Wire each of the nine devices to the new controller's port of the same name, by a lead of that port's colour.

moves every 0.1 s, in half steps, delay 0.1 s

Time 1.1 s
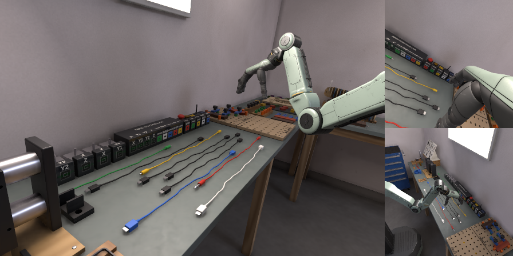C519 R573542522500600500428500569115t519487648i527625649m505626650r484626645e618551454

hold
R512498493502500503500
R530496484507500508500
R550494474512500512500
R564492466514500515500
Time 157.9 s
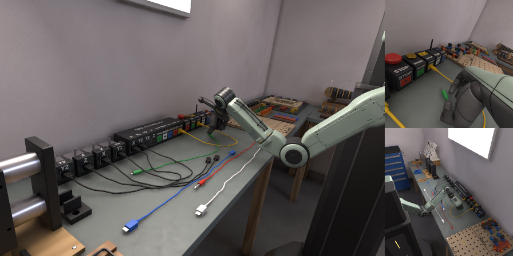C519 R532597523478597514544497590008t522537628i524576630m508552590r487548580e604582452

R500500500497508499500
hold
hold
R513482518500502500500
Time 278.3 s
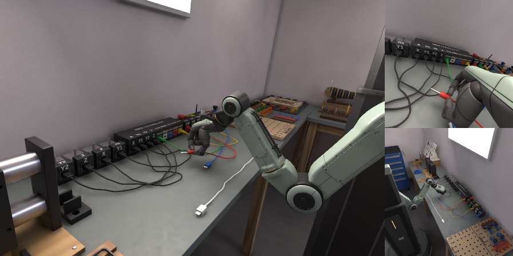C519 R510592451481598492464501593000t522542628i525568631m508554575r487552567e595595403

R490500600503548501500
R488500599503548501500
R490500600502550499500
R493502596504548500500
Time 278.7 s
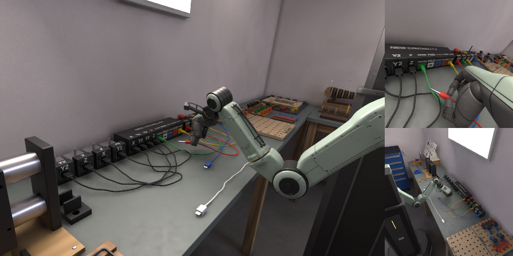C519 R508593474479598499500501600000t522542628i525568631m508554575r487552567e586589411

R495504580512544497500
R498506562522540494500
R500508554529538490500
R500510549530538488500
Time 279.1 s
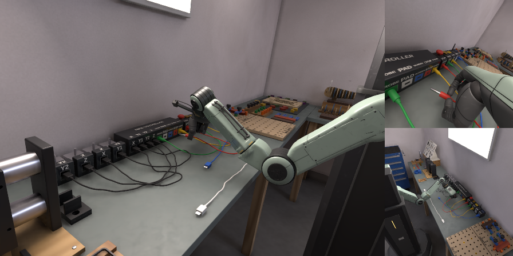C519 R508594492485598515532490594000t522542628i525568631m508554575r487552567e578581417

R498510543529534490500
R492512537525530492500
R482514532516518495500
R474516527
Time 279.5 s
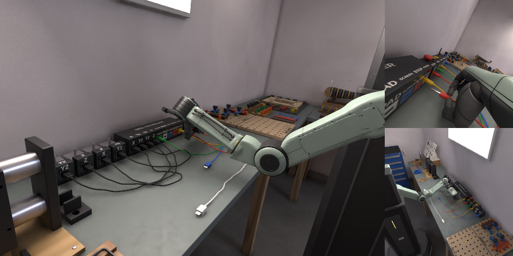C519 R507596502499593536552470580000t522542628i525568631m508554575r487552567e571575418

R472516524
R475514520
R483508510
hold
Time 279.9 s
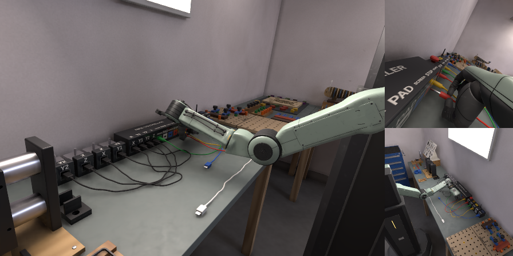C519 R502599508500593536553469579000t522542628i525568631m508554575r487552567e566568421

Rt502508497i501492495
R500500500500500500500i501491495
hold
Rt501507498i501493496
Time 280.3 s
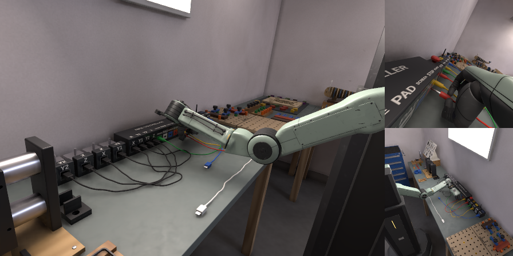C519 R501599508499593537553469579000t522542628i525568631m508554575r487552567e565567421

Rt501504499i501496497
hold
R499500498
R495502496500496500500
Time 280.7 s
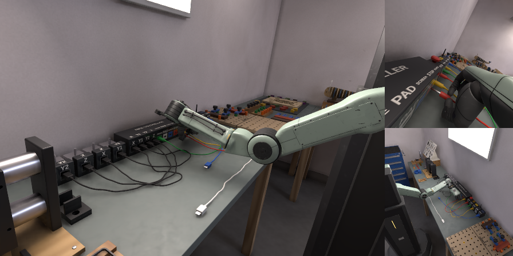C519 R501599508499593537553469579000t522542629i525568630m508554575r487552567e565567421

R493502492500494500500
Ri501495497
Ri501495498
Rt501505498
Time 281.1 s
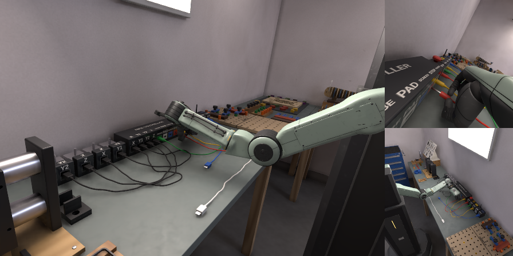C519 R500600506498593537551469580001t522542629i525569630m508554575r487552567e566568420

Rt501506497i501494497
R498500501t501507497i501492496
R495500503500496500500t501508496i501491495
R491500505t502510496
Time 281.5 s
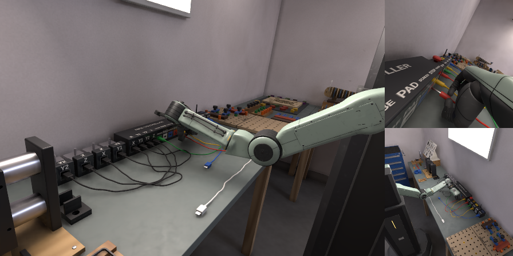C519 R500600507498593537551469581000t522542629i524568631m508554575r487552567e566568420

R490500506500496500500i502490494
R488500507500498500500
R490500506
R491498505
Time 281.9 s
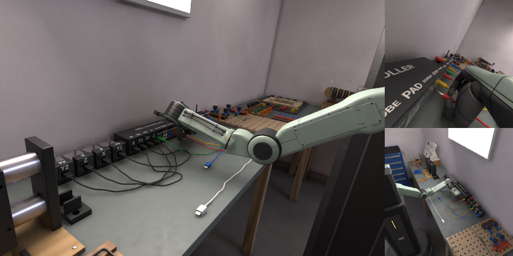C519 R498600508498593537549469582000t522542629i524569631m508554575r487552567e565567421

hold
hold
hold
R499498503
hold
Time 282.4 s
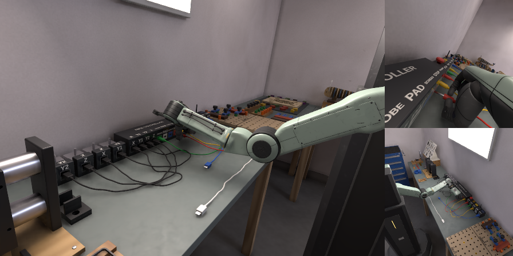C519 R498600508498593537549469582000t522542629i524569631m508554575r487552567e564566421

R499498503
R500500504
R500502504
R499504503
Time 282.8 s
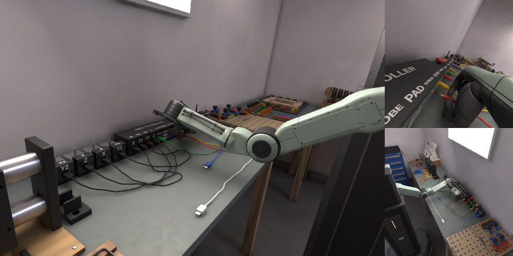C519 R498599508498593536549469582000t522542629i524569631m508554575r487552567e564566422

R498504501
R498504501
R497502499
R496502498
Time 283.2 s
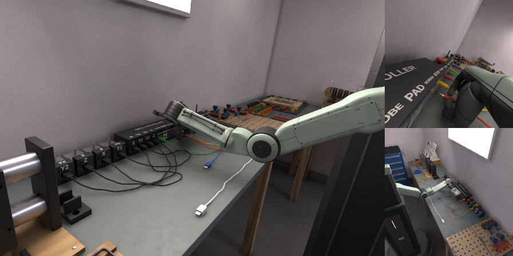C519 R498600508497593537549469582000t522542629i524569631m508554575r487552567e564566422

R496498498
hold
R497496499
R498496501
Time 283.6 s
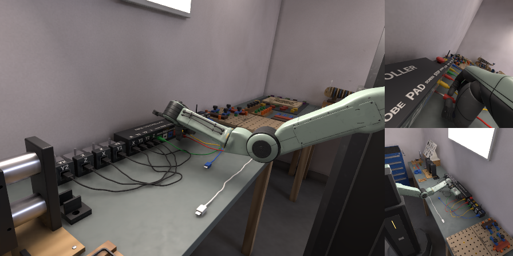C519 R498600508498593537549469582000t523542629i524569631m508554575r487552567e564566421

R499496503
hold
R498500504
R498502504
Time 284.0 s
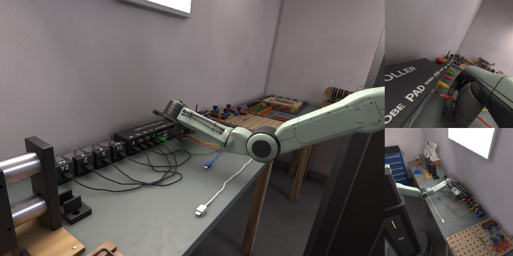C519 R498599508498593536549469582000t522542629i524569631m508554575r487552567e564566421

R494502506
R492502507
hold
hold
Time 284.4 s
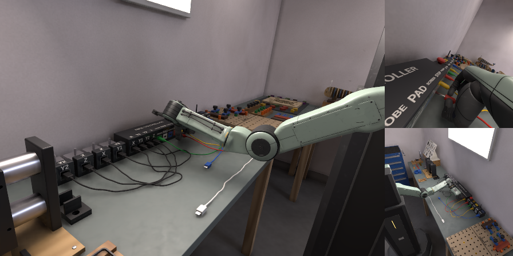C519 R497600509498593537549469582000t522542629i524569631m508554575r487552567e563564422

R498500501
hold
hold
R493500504t502512494i503488493m500500501
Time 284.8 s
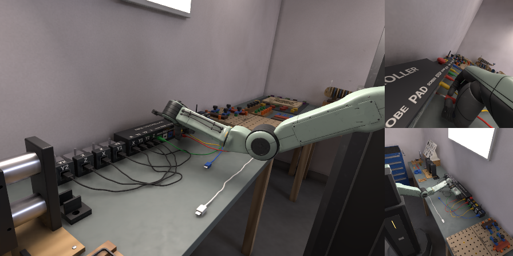C519 R497600509498593537549469582000t522542629i524569631m508554575r487552567e563564422

R488500507501502502500t503520488i504481487m500499502r500500501
R485498509t504524485i505477484m500500501
R483498510501502502500t505525485i504476483
R484500512m500500499
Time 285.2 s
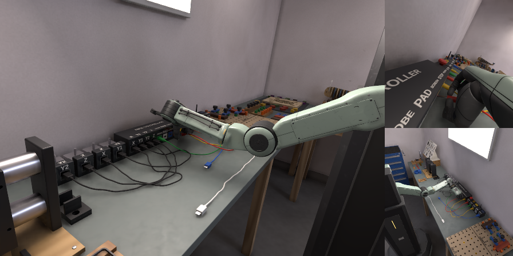C519 R495600510497593537550469581000t521543628i524569631m508554577r487552568e561561423

R484500512501502502500t505525485r500500499
R482500513i506475482
R479498512502500503500
R485500509502502503500t505520488i504483490
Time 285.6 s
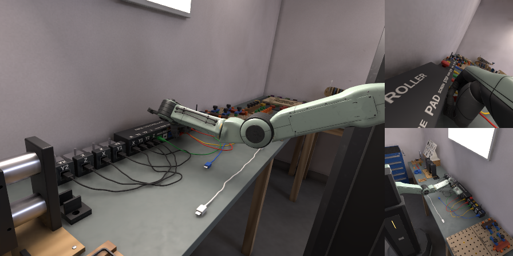C519 R491600512497593538551469580000t522549626i526561627m508554576r487552567e558555425

R488498507t504518490i503484491
R492502507t504519489
Rt505520488i504482489r500500501
Rt505521487i504482488
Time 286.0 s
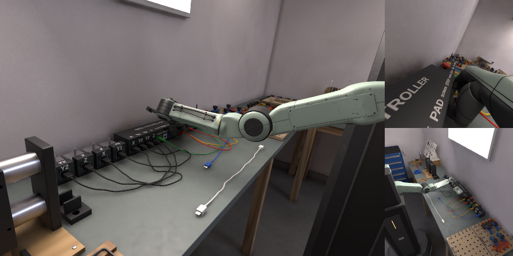C519 R490599513496592539553469579000t521549627i526561628m508554576r487552566e556551426

Ri504481488
Rt505522486i504481487
hold
R497504502
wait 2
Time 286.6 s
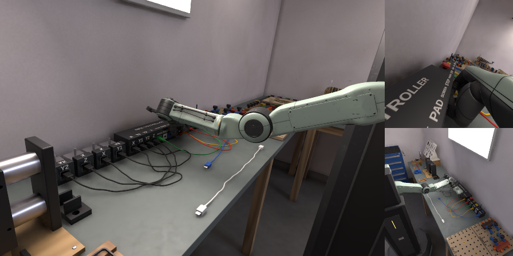C519 R490598513496592539553469579000t520550627i526561628m508554576r487552566e556552426

hold
hold
Rt506519488i504483489m500500501r500499502
R498502504t504507495i501495496m500501504r500498506
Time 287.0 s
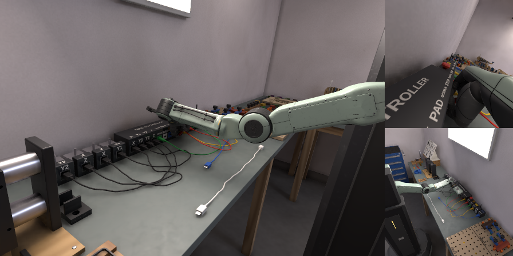C519 R490598513496592539553469579000t520550627i526561628m508554576r487552566e556552426

R498500504t502492501i498510501m500499510r500497511
Rt502487503i498515503m500499511r500499509
R498500504500500500500i498515503r500499509
R501500502t500494501i498510502m500499504r500499507
